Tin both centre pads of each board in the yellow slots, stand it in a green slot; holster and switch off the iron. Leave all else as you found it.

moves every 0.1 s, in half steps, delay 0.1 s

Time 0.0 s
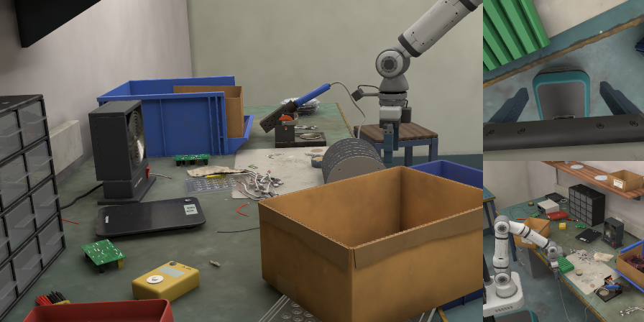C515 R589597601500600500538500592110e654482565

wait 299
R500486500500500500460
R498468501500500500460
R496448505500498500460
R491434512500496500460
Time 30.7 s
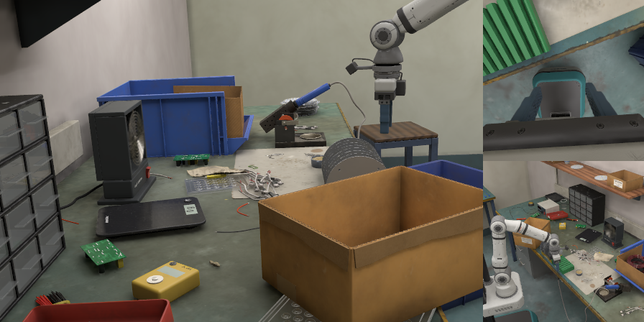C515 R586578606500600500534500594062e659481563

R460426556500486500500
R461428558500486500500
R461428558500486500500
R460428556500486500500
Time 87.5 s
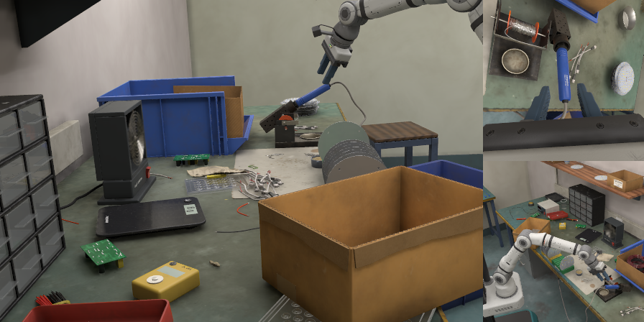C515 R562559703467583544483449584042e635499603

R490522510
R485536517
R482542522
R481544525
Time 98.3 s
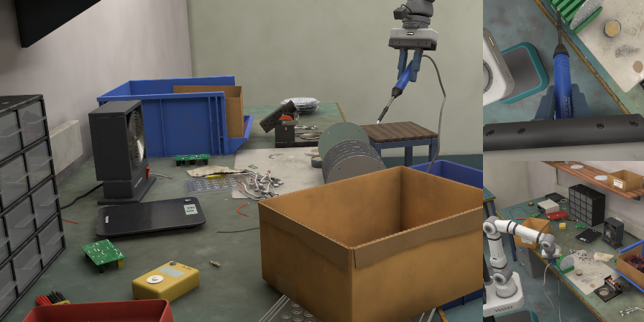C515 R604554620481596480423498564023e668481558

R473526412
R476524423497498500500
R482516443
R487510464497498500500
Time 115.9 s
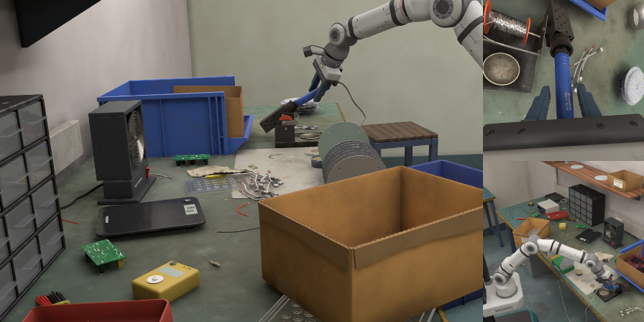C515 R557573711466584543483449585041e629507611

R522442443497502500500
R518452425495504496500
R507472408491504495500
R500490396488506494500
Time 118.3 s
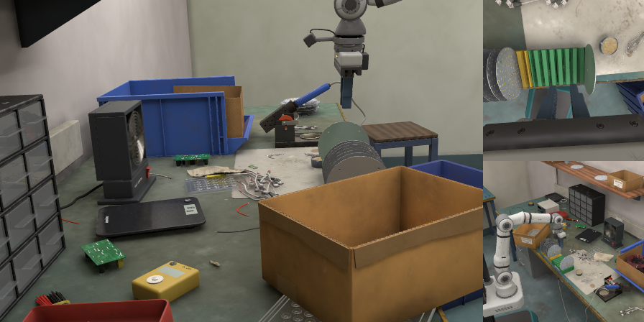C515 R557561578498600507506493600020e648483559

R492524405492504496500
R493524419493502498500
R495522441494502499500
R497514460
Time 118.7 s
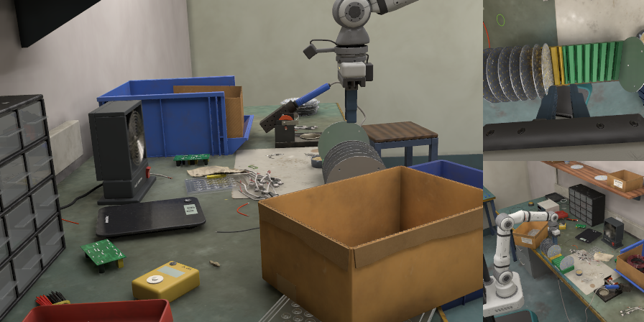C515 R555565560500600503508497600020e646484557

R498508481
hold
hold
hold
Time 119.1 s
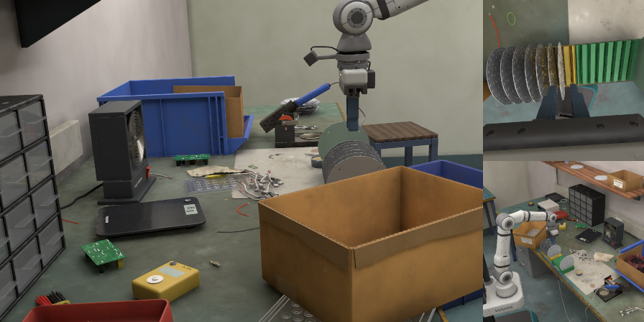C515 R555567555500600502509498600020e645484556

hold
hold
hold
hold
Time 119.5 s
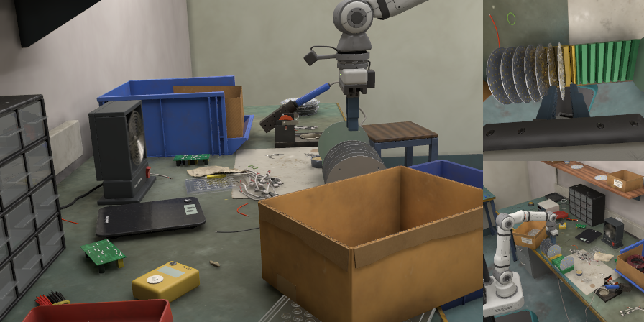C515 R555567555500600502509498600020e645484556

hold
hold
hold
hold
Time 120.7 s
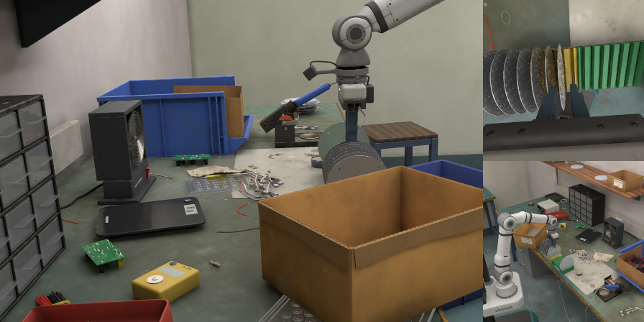C515 R555576555500600502509498600020e642485556

hold
R501502502
R503500500500500500481
hold
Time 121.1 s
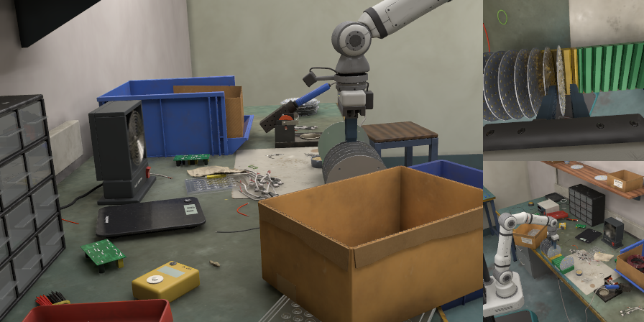C515 R554578555500600502509498600020e641485556

hold
hold
hold
hold
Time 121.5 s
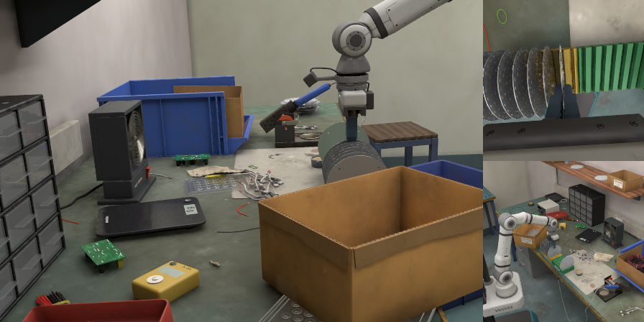C515 R555578555500600502509498600001e641485556

hold
hold
hold
hold
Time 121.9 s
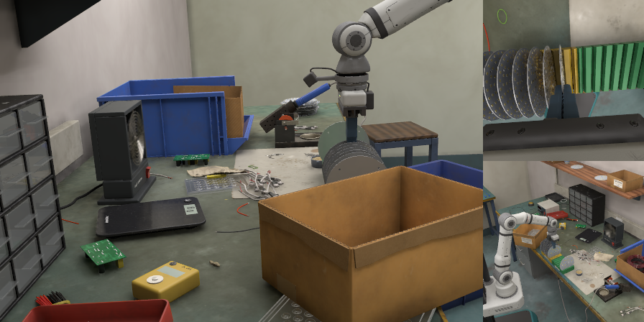C515 R555578555500600501509499600001e641485556

hold
R500484500
R500466500
R500448500
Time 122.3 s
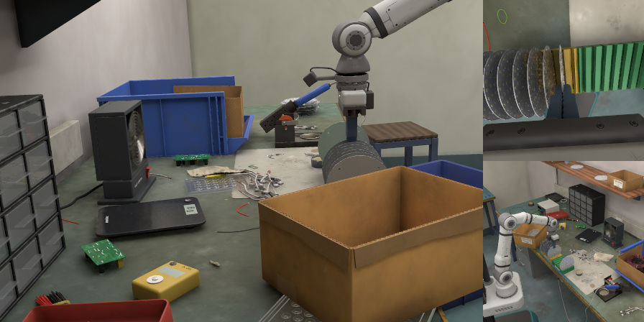C515 R555576555500600501509499600001e642485556

R501442507
R503454533
R505472562
R506486586
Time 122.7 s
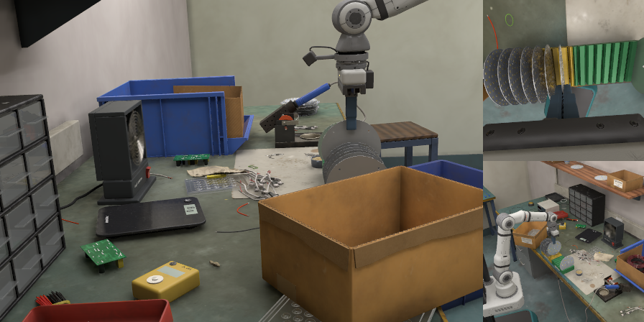C515 R555567558500600502509498600001e644484556

R510494601
R510498608
R510500608
R509500599
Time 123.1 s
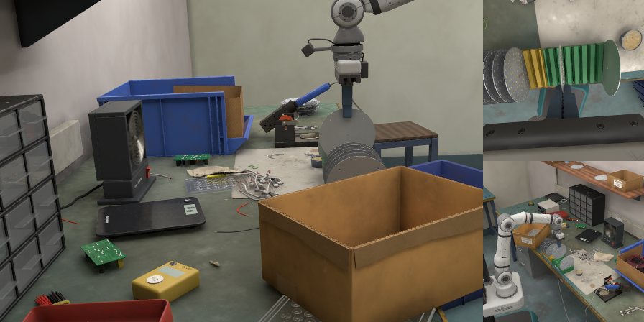C515 R557565578500600501509499600001e645484561

R508502585
R506510556
R502518529
R500514510
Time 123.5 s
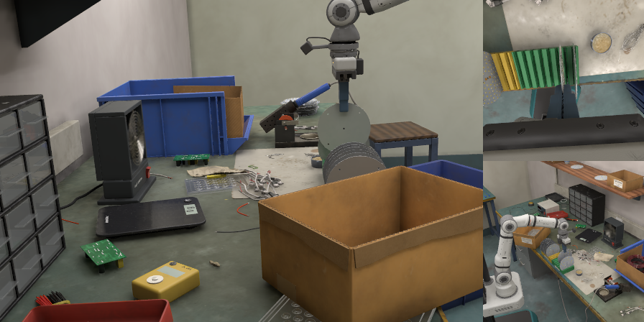C515 R558566596500600501509499600001e643485565

hold
hold
hold
hold
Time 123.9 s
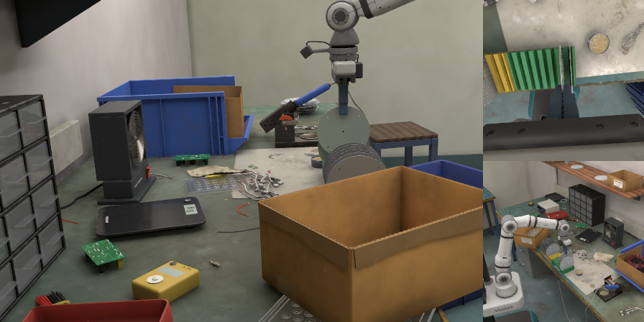C515 R558568597500600502509498600001e643485566

hold
hold
hold
hold
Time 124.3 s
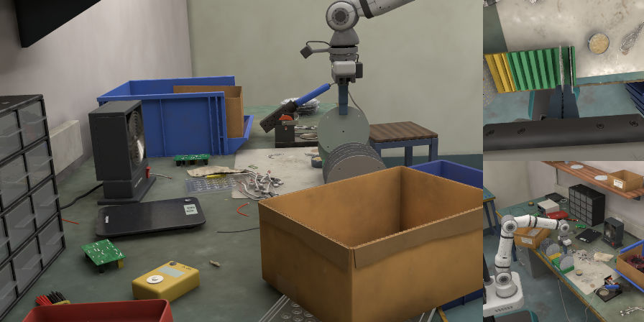C515 R558568597500600502509498600001e643485566

hold
hold
hold
R502508499
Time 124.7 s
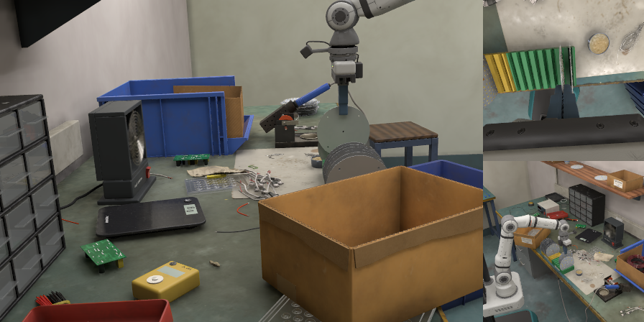C515 R558568597500600502509498600001e643485566

R503518498
R502526499
R501530502
R501530502
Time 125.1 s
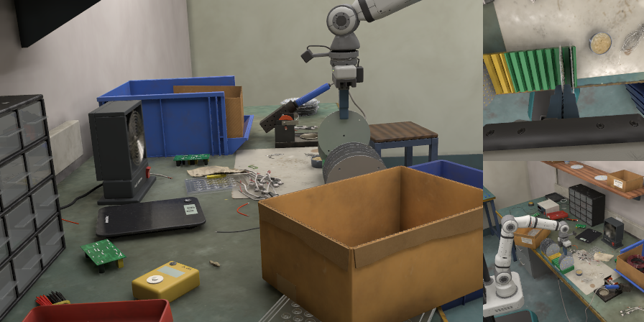C515 R559572597500600502509498600001e642485566

R500526500
R500520500
R500514500
R500508500
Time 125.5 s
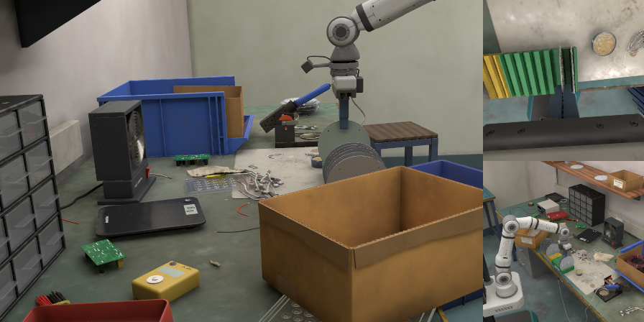C515 R559577597500600502509498600001e640486567

R500502500500500500513
hold
hold
hold
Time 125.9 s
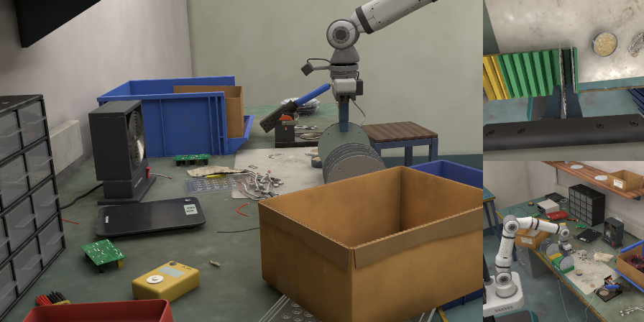C515 R559578597500600502509498600014e640486567

hold
hold
hold
hold
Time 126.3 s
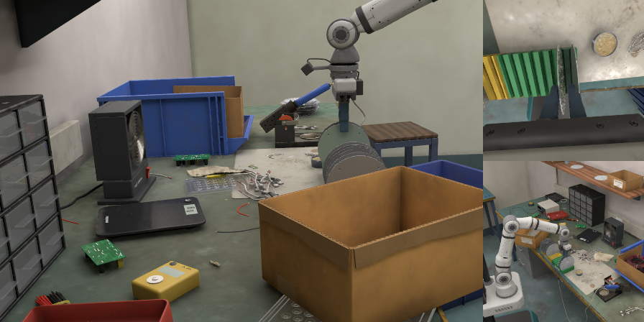C515 R559578597500600502509498600014e640486567

hold
R500484500
R501466502
R502444506
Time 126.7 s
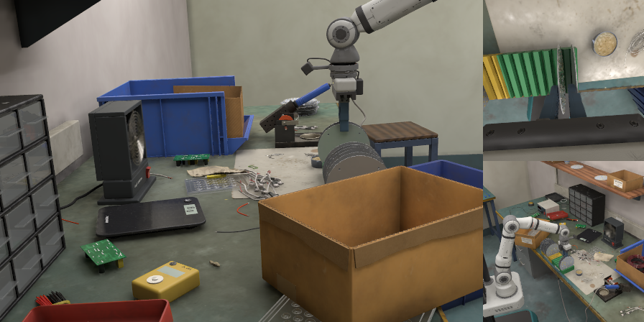C515 R559577597500600502509498600014e640486567

R502434516503498500528
R501440544507496502500
R502456574509494505500
R503478596512492506500
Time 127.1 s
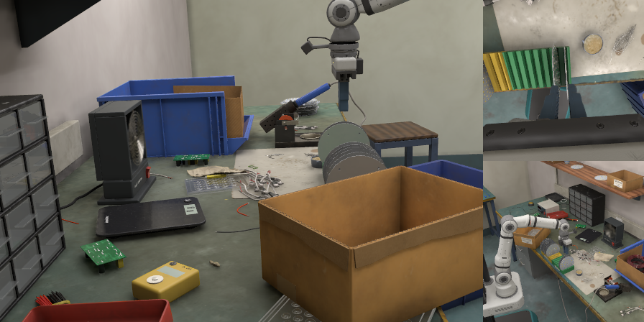C515 R559564602499600504508496600018e644485566

R504494606515490506500
R503498609516490508500
R504498610516490508500
R504498610517488509500
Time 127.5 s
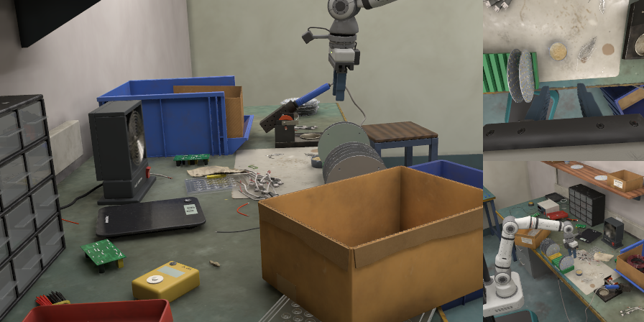C515 R560561624493599513501487599042e643485571

R503500612517488509500
R503498612516490508500
R503498612515490509500
R504498610515490509500
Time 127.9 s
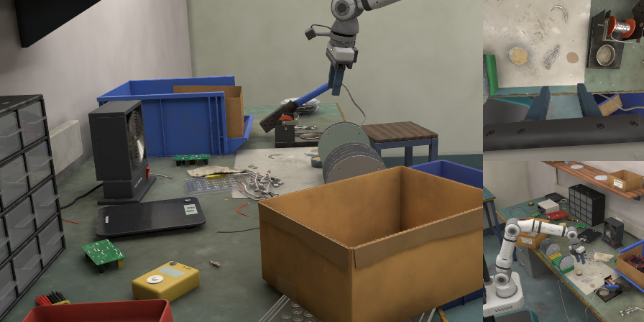C515 R561561650485596525494474596042e640488580

R504498610516490508500
R502500610516490508500
R502498610517490509500
R503496609517490509500
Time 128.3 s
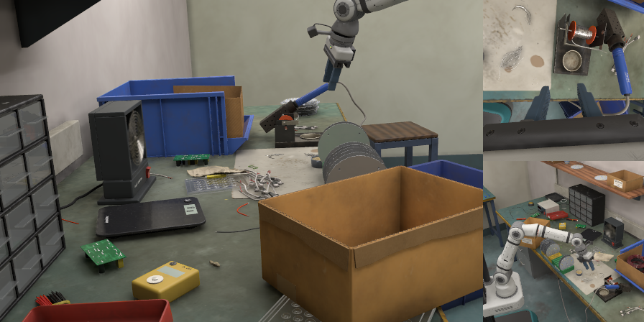C515 R561560674477592533488464592042e638492590

R504496606516490508500
R502498597513490507500
R502498584513492507500
R502498562509496505500
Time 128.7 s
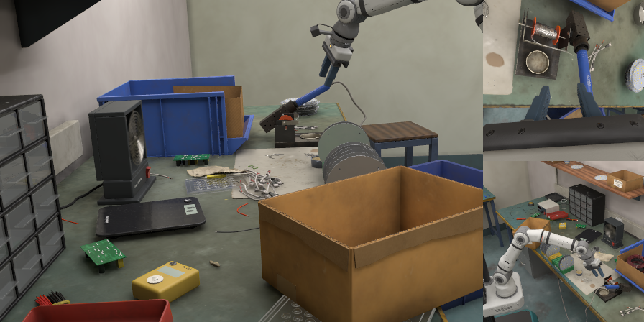C515 R562560694470587540484454588042e636496598

R501498540508498504500
R499498518504498502500
R501498504
hold
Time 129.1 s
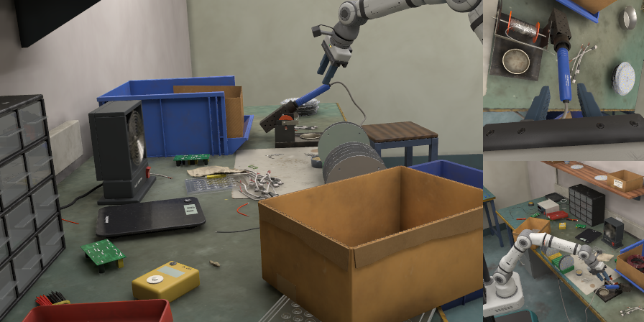C515 R562559703467584543483449585042e635499603

hold
hold
hold
hold
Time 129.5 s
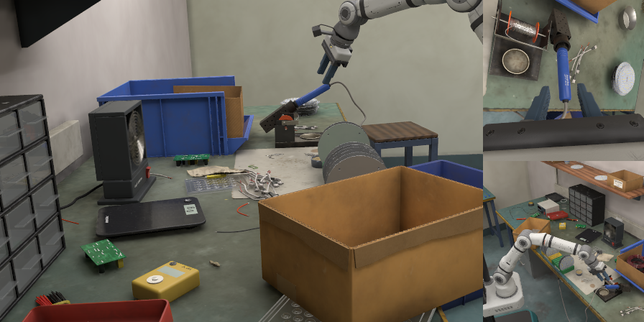C515 R562559703467584543483449585042e635499603

hold
hold
hold
hold
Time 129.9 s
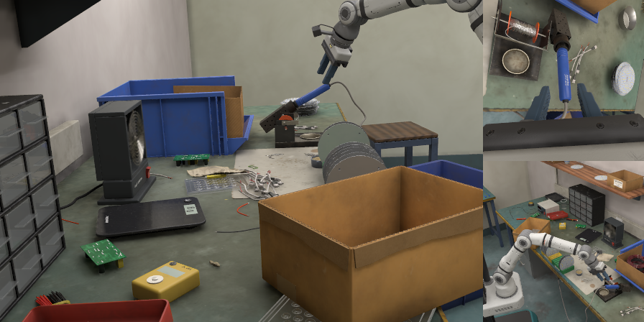C515 R562559703467584543483449585042e635499603

hold
hold
hold
hold
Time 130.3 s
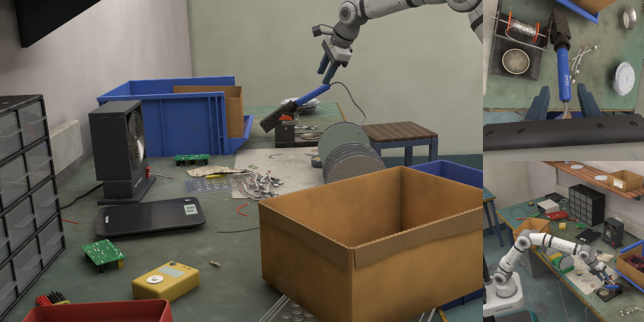C515 R562559703467584543483449585042e635499603

hold
hold
hold
R496510505
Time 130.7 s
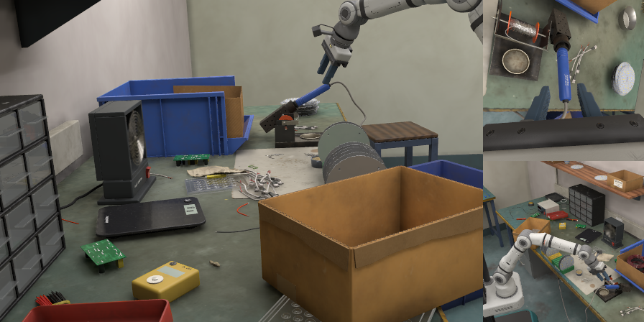C515 R562559703467584543483449585042e635499603

R491522512
R485534519
R482540522
R482544522
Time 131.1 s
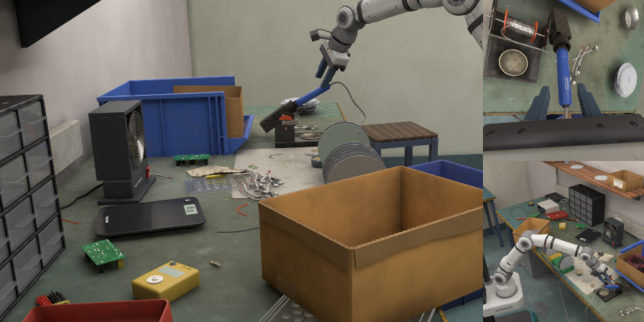C515 R560565706467584543483449585042e632502607

R482542522
R486534518
R490528513
R493520511
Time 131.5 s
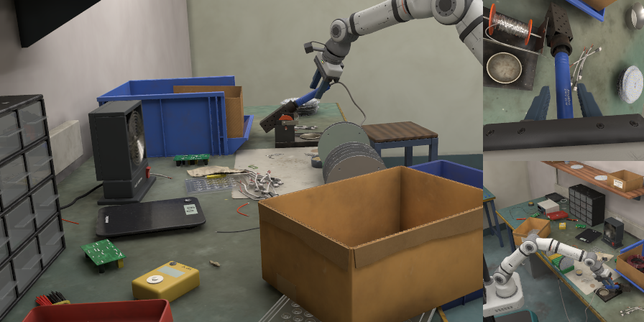C515 R557573710467584543483450585042e630506611

R495516509
R496508505
hold
hold
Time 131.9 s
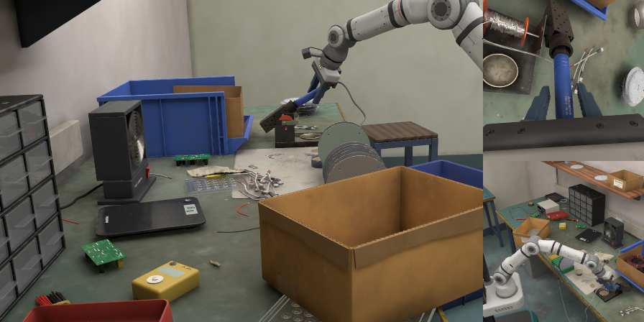C515 R555576712467584543483449585042e628509613

R500500500500500500460
R500500500500500500460
R500500500500500500460
hold
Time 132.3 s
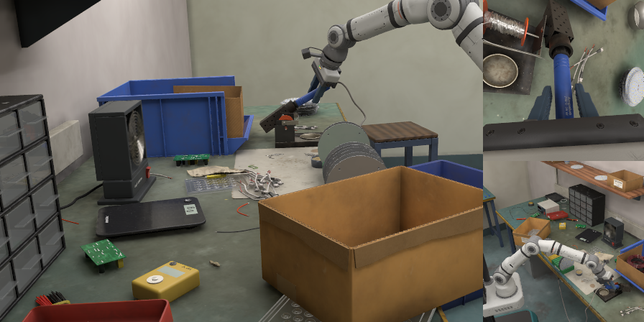C515 R555576712467584543483449585026e628509613

hold
hold
hold
hold
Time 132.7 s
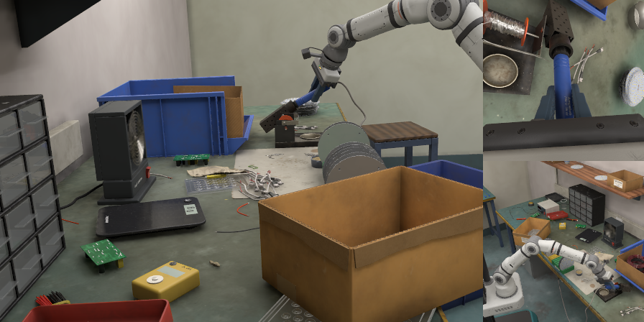C515 R555576712467584543483449585023e628509613

hold
hold
hold
R512494499
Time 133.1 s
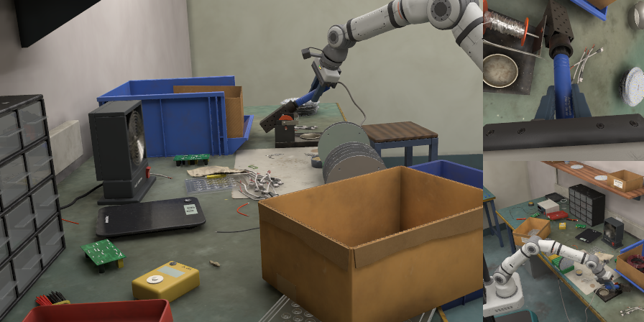C515 R555576712467584543483449585023e628509613

R525486496
R539478495
R546472495
R561464494
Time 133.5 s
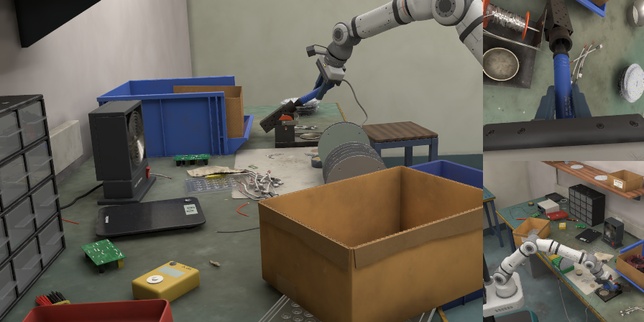C515 R561573711466584543483449585023e633504610

R574458491
R577456488
R571460491
R554470494
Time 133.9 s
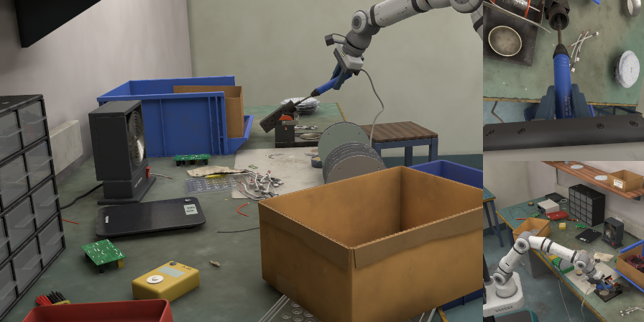C515 R576565709466583543483449585023e642497604

R535480496
R518490497
R507496499
hold
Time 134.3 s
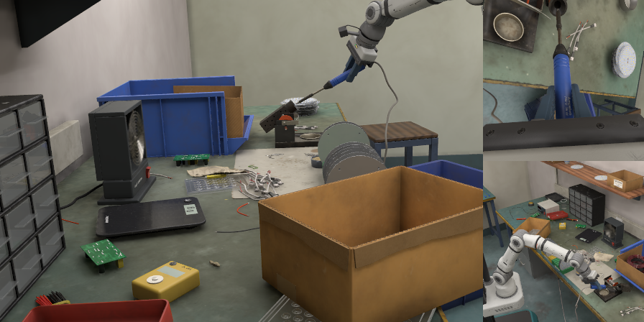C515 R583561709466584543483449585023e645495602

hold
hold
hold
hold
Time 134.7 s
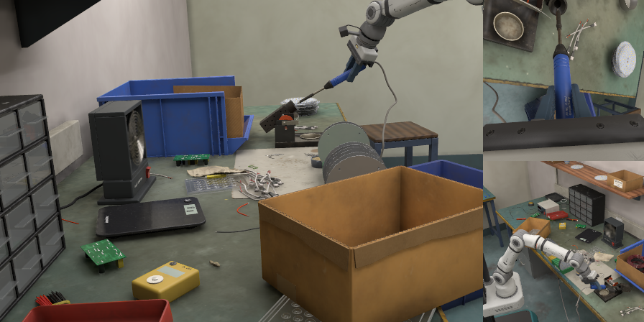C515 R583561709467584543483449585023e645495602

hold
hold
hold
hold
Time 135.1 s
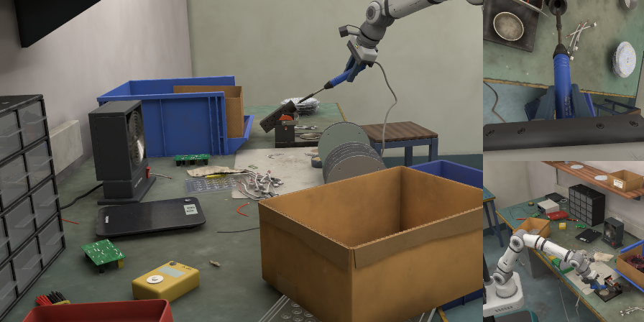C515 R583561709467584543483449585023e645495602

hold
R498500484
R497504467
R495506448
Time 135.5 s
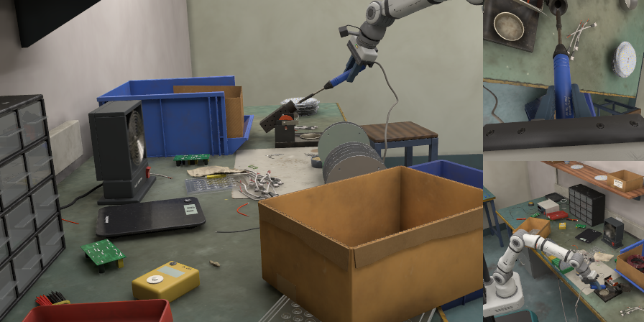C515 R583561708467584543483449585023e645495602

R495508435
R495508431
R494508436
R490514457499500498500
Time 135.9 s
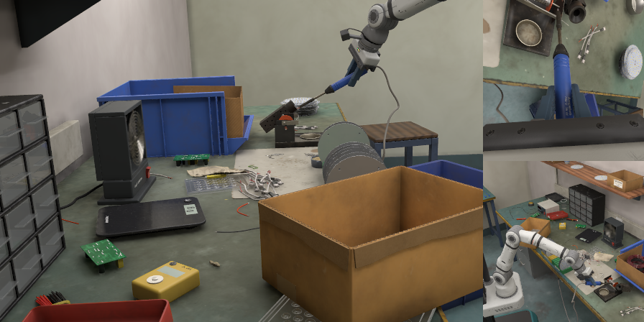C515 R582563693467583544483449584023e648489590

R486518475
R490518490
R498514494
R502508496
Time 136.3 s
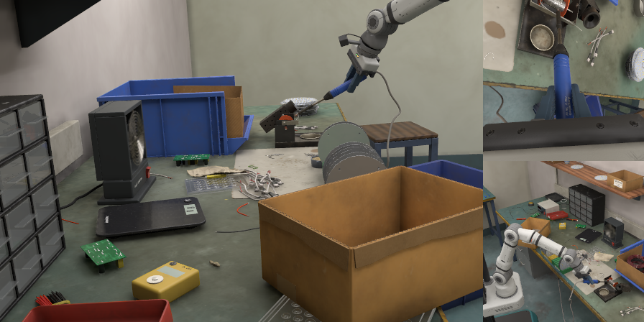C515 R579567689467584543483450585023e647489589

R503504498
R502502496
hold
R499500496
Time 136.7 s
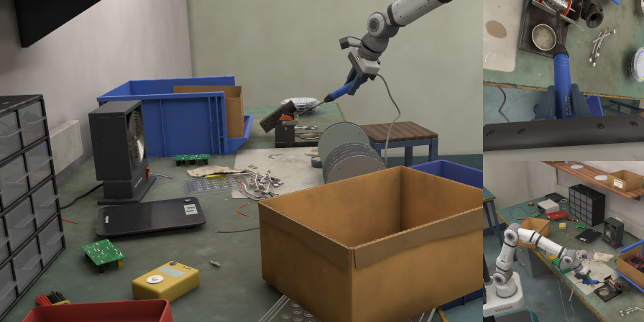C515 R580568688467584544484449585023e647489589

R499500496
R501500494
R501500494
R501500494
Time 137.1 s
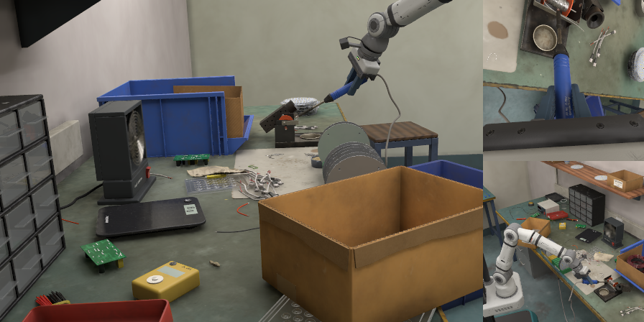C515 R580568687467584544484449585023e648488588

R499500496
R499500496
R499500496
R501500494
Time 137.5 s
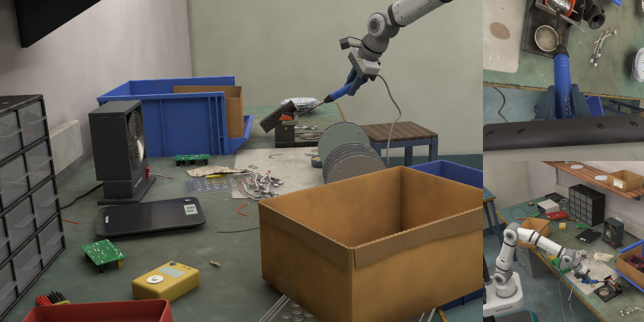C515 R579568686467584544484449585023e648488588

hold
R501500494
R501500494
R501500494
